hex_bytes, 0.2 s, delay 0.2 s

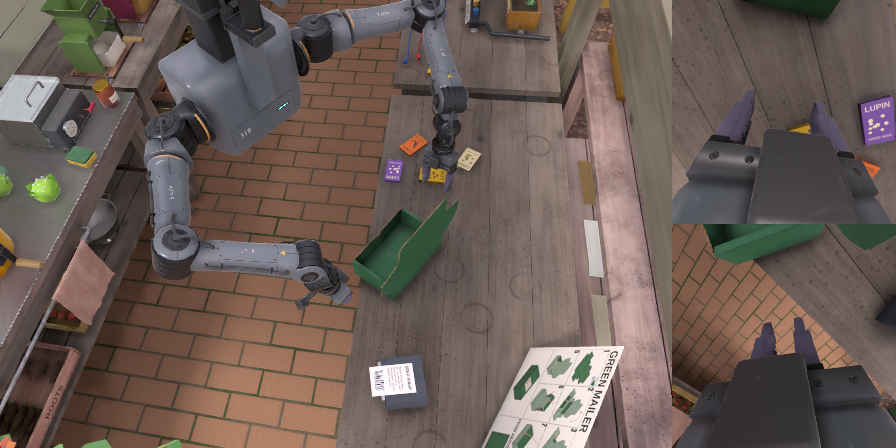R -97 1277 568, 20 96 18, 69 -1 -73, 26. L 202 1309 958, -10 95 -29, -77 11 63, 71. Base. Camera 1408, -8 85 53, 100 9 0

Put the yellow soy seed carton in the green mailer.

7FA7FD7FF8067FF7F0B977248847CD7187DBABC3E3800800800
